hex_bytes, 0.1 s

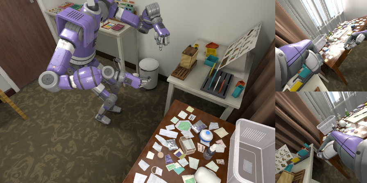R 36 618 668, 77 38 52, 55 3 -84, 2, tips 16 36 124, 16 62 125, 7 45 66, -10 42 59. L 119 520 822, 4 96 -26, -49 25 84, 0, tips 21 -44 80, 17 -48 124, 6 -44 74, -10 -41 66. Base. Camera 1590, -2 74 68, 100 3 0

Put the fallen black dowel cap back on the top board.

800800800800800800FEE800800800800800800800800800800800800800800800800800800FFF8008008008008008008008008008008008009198D1877
